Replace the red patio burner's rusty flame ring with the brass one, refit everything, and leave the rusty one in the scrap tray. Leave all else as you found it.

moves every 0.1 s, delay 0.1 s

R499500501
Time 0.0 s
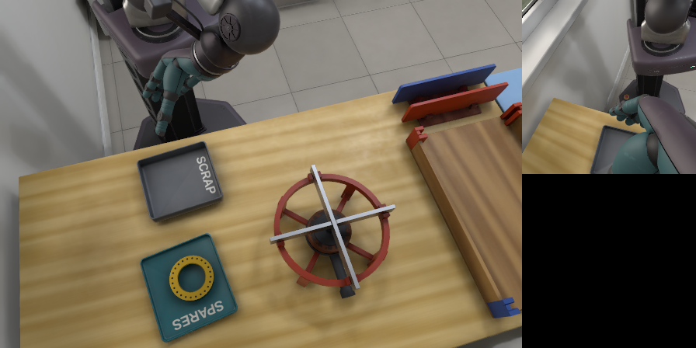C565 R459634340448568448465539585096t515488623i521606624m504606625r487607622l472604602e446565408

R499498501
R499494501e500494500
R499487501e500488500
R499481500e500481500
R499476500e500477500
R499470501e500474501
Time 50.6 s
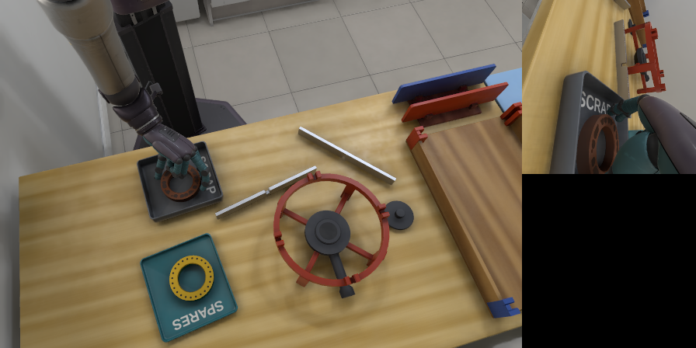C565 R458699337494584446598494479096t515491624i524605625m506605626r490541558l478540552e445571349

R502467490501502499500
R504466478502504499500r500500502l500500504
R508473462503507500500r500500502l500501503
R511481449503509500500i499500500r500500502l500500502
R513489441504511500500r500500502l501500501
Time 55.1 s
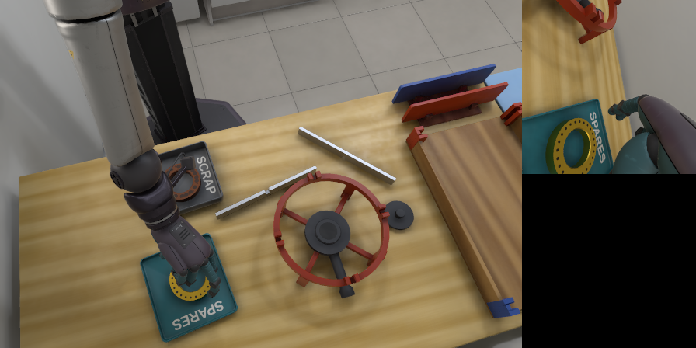C565 R469686284479590462585497447096t516488623i523606624m506606625r490541566l479539559e450560354

R499528502
R499528501
R499525501
R499520501
R499512501
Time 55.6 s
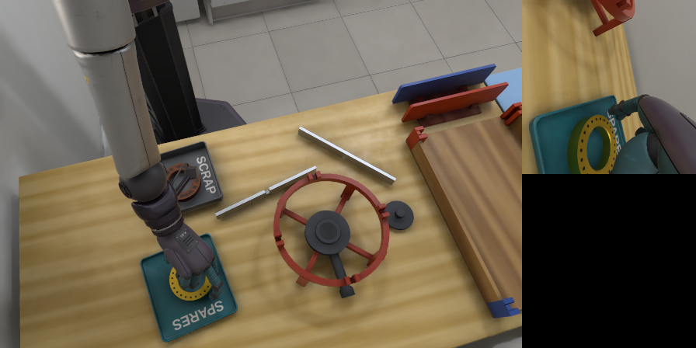C565 R469698284479590463585498447096t516488623i523606624m506606625r490541566l479539559e452570350

hold
hold
Rt499510502i500495501m500495500
Rt499511502
Rt500509501i500494501m500495500
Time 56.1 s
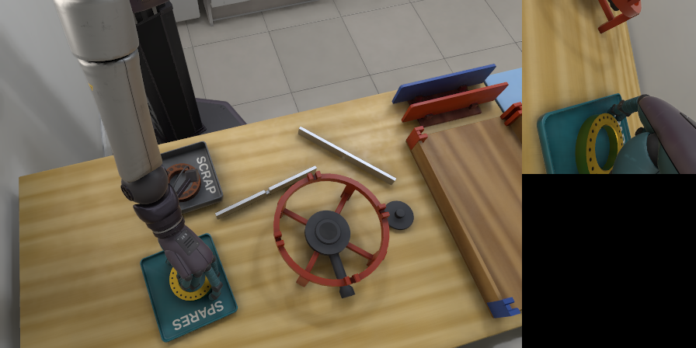C565 R469700284479590462585498447091t515496624i523601625m506603625r490541566l479539559e453571350

R500500501t500505500i500495500m500495500
Rt500499500i500495500m500495500
Rt500498500i500501500m500495500
Rt500503500i500499500m501500500
Rt501516501i500493501m500495500r500500499l500500499
Rt501528500i500486501m500488500r500500497l500500497
Rt502535498i499482501m500483499
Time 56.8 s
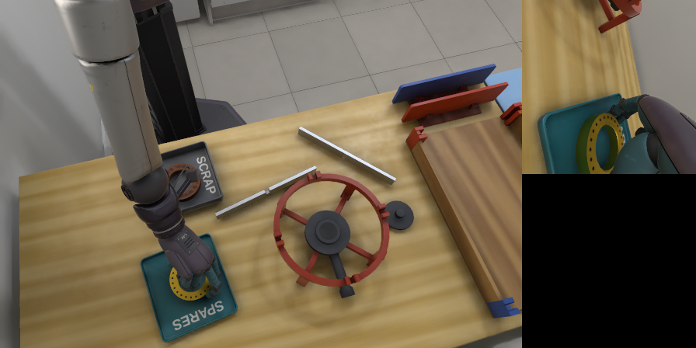C565 R469700284479590462585498447083t515499624i524597625m506597625r490541564l479539558e453571350

R500499501m500483499r500500497l501500497
R500497501t501535498i499482501m500482499r500500497
R500495501l501501498
R500490501r500500497l500500498
R500486501
R500484501r500501497l500500498
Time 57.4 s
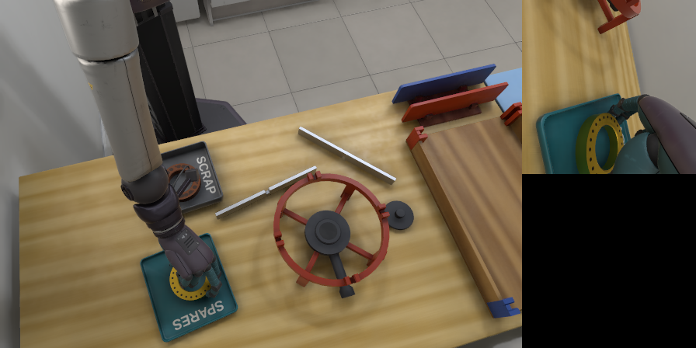C565 R469698284479590463585498447082t515500625i524596625m506597625r490540559l479540554e452569350

R500484501
hold
Ri498482501r499501499l500501499
R499497501
hold
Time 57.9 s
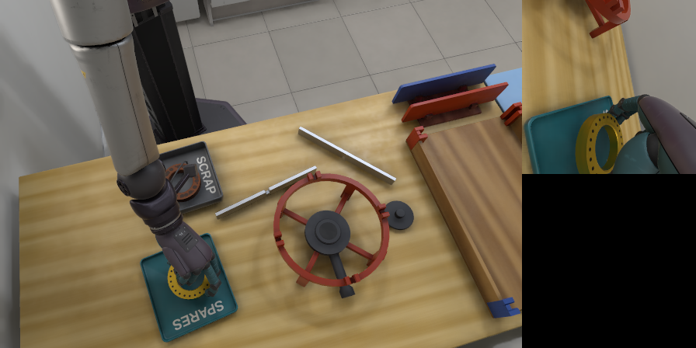C565 R469694284479590463585498447082t515500625i524596625m506596625r490542557l479540552e452566351

Rt502535497r500501499l500501499
hold
hold
R502485502
R506470504500499500500
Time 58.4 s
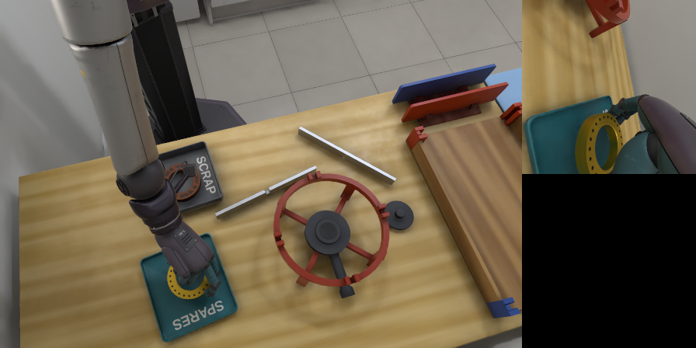C565 R469693284479590463585498447082t516500624i524596625m506596625r490543556l478542551e452565352

R517456507500497500500
R528452511500494500500
R541455515500491500500
R549462517500489500500t500535497
R555471519500488500500
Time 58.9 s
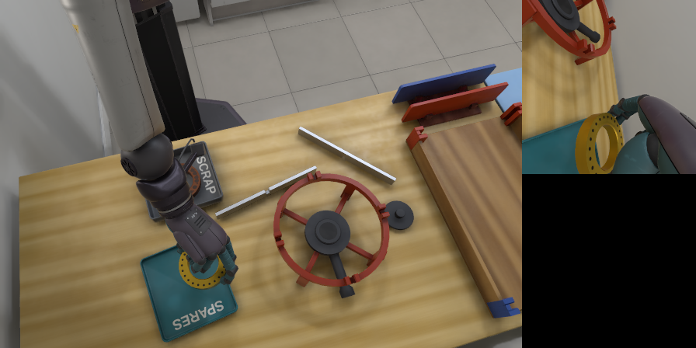C565 R482675288483590461589498455082t516500624i524596625m506597625r490543556l478542551e452550360

R558478521500487500500
R560484521500487500500
R561488521500487500500
R561492521500487499500
R561495521500486499500
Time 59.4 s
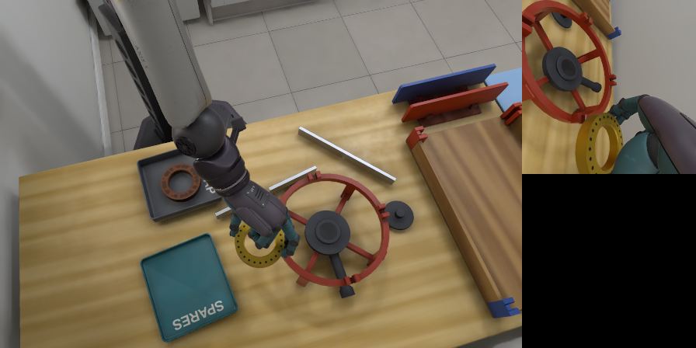C565 R508668297490590458596498474082t516500624i524596625m506597625r490543556l478542551e458547363

R560500522500486500500
R559506521500487500500
R554519520500488500500
R546529516500490500500t499535497
R531535511500493499500
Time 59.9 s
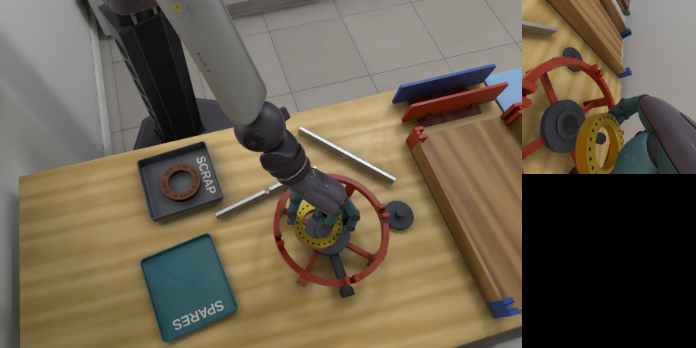C565 R534674305498590457600498493082t516500624i524596625m506597625r490543556l478542551e467555361

R516532506500496499500
R504521503
hold
R499500501
hold
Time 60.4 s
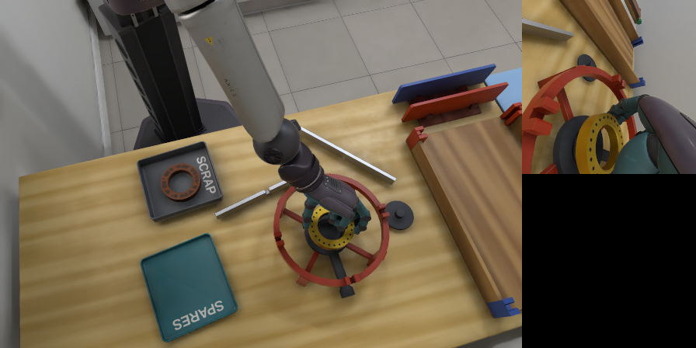C565 R538683307500590457600498496082t515500624i524596625m506597625r490543556l478542551e472562359

hold
R499504500
R499510500
R499513501501500500500
R499512501
R499509500
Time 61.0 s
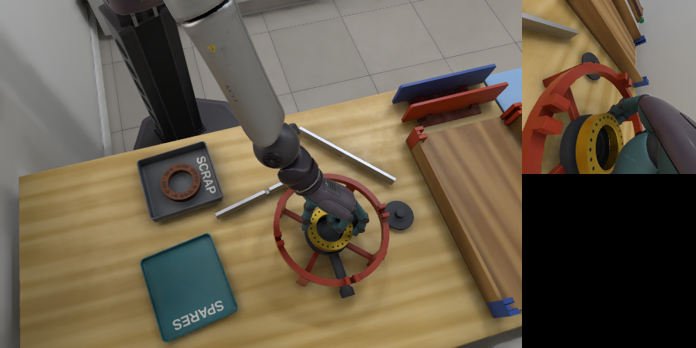C565 R538687307500591458600498496082t515500624i524596625m506597625r490543556l478542551e473565358

R499508501t501534498
hold
hold
R499500501
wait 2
R499501501501500500500t501518501i499491501m500491500
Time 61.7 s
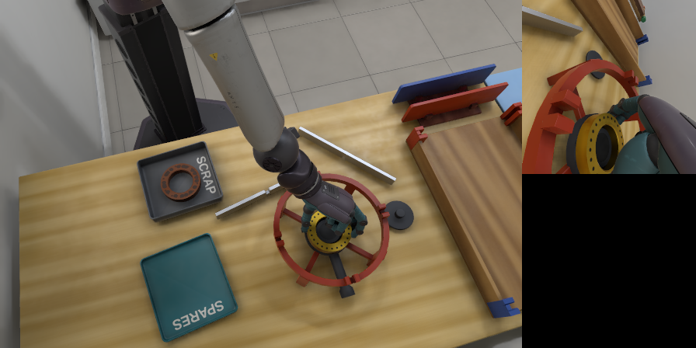C565 R538689307501591458600498496082t514500624i524596625m506597625r490543556l478542551e474567358

R499500501t501500500i501500500m500499500
R499500500502500500500t500498500i500502500m500502500
R499500500502500500500t500497500i500504500m500504500
R498499500503500500500t500492499i499506500m500509500r500499502l500499501
Rt501491499i500505500m500508500r500497503l501497503
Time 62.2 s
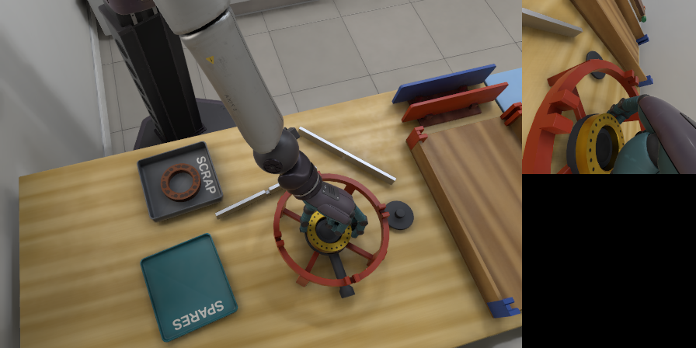C565 R538689307500592460600498496090t514495624i524600625m506600625r490543556l478541551e470569355

R499496500i500504499r500498506l501498505
R500494501m500501500r500499504
R500490503497500500500
R500485504493500500500r500500502l500500502
R502480504489500500500r500500502
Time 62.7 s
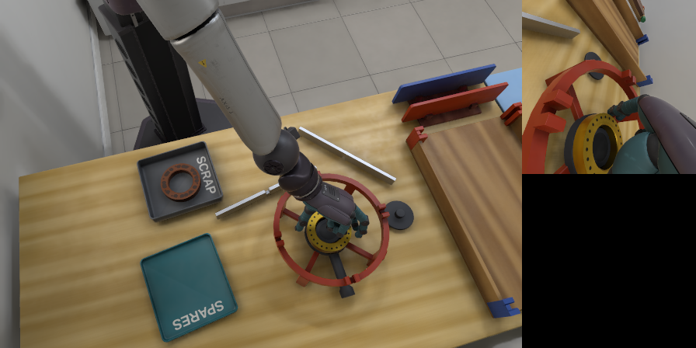C565 R538687307500592460600498496096t515487623i524604625m506606625r490540562l479539556e472565358

R503477503486500501500r500500502l500500502
R502478503487501501500r500500502l501500502
R502481502488501501500r500500502
R500487501r500500502
R500493500496500500500l500500501
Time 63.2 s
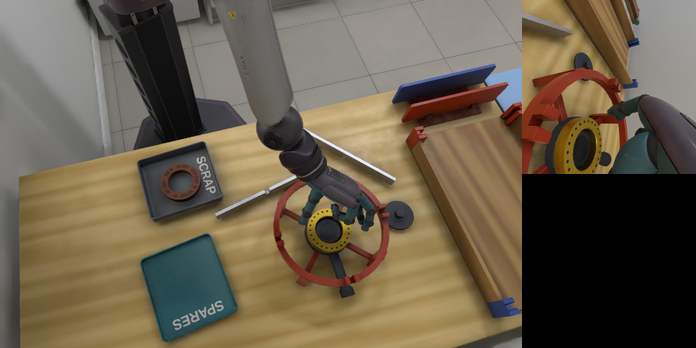C565 R539679307500584446600498496096t516487623i524604625m506606625r490540565l479539559e487558370

hold
hold
hold
hold
Ri499502499m500493500
Ri496502499m499470495
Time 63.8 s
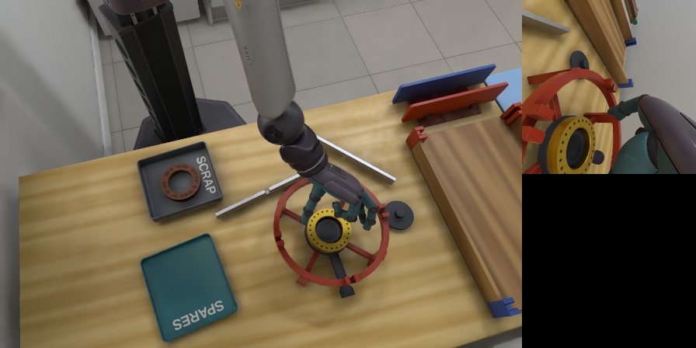C565 R539677307500582443600498496096t515487623i523604625m506604626r490540566l479539560e489557372

Ri494502499m499447475
Ri493503498m500450459
Rm501472458
Rm501491479
Rm501498493
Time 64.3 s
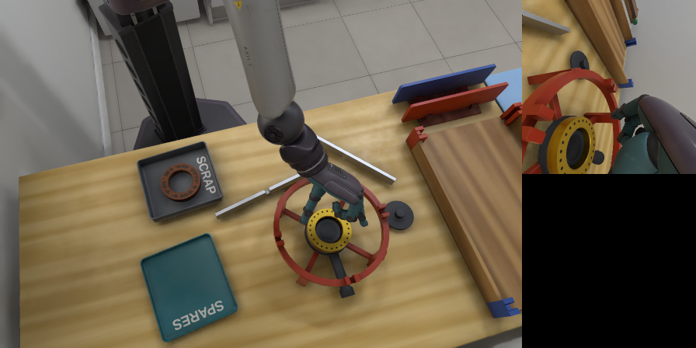C565 R539678307500582443600498496071t515487623i515602625m506544580r490540566l479539560e489557372

Ri500504499m500500496
hold
Rt500505501i500497500m500500497
R503490502499500500500t500517501i500489501
R508477504498500500500i500484501
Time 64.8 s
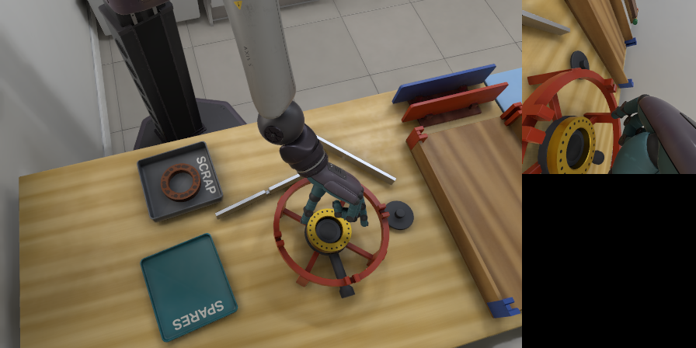C565 R540677307500582443600498496061t516495624i515598625m506544575r490540566l479539560e489557372

R524468509495500500500t500513500i500487500
R540469514492500501500t500514500i500487500
R555479519490500502500t500515500i500487500
R562489520488500502500t500513500i500488500
R563500521487501502500t499500500i500499500
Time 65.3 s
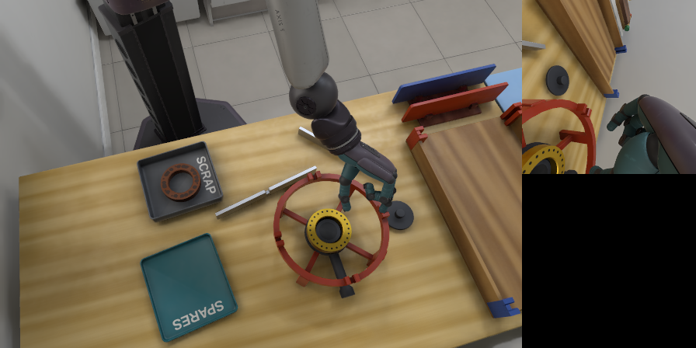C565 R557667313498575434600499496027t515518624i515576625m506543574r490540566l479539560e502554389

R562509521487500501500t500508499i501491499m500500498r500500499l500500499
R553525519488500501500t500502500i500495500m500501500r500501500l501500500
R540542514491500501500t500503500m500500501r500501500
R524550509494500500500t500503500i500497500m500500501r500499500
R511546504t501515497i501486497m500500497r500500497l500500498
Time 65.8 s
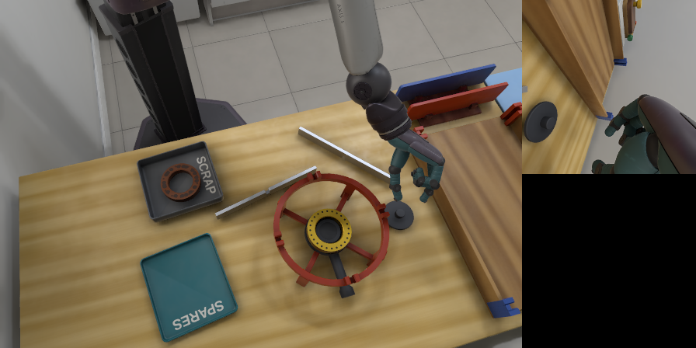C565 R579678320497564424600500496020t515522624i515570625m506544574r490540566l479539560e522578410

R502531501t500501500i500499500m499500500r500499500l499500500
R499516500i499505501m500500501r500500501
Rl500500501
hold
hold
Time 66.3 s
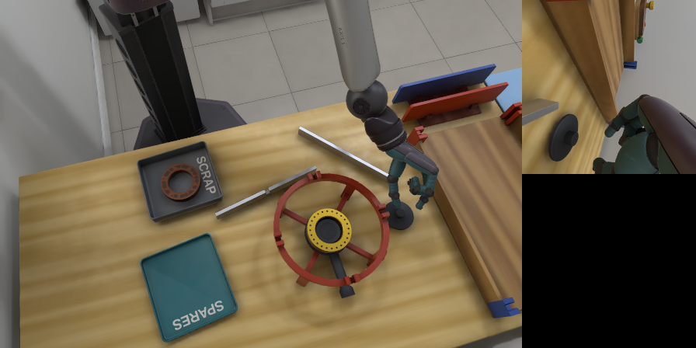C565 R580686320497564423600500496019t515523624i515570625m506544574r490540566l478539560e524587412

hold
hold
R498498500
R497498500
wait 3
R499508500
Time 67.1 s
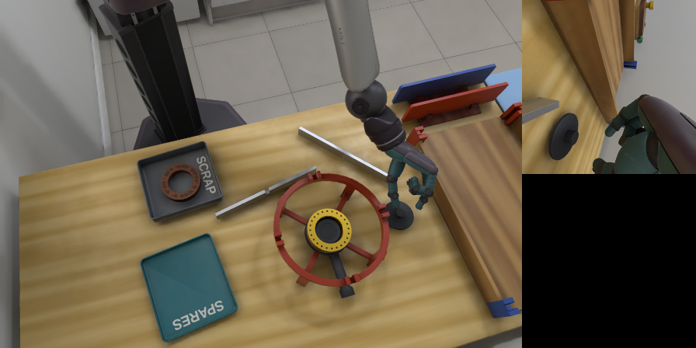C565 R580686320497564423600500496019t515523624i515570625m506544574r490540566l478539560e524586411

R499518500
R498526500
R498526500i500499500
R499522500t501506499i501494499m500500499r500500499
R499517500t500503500i500497500m499500500r499500500
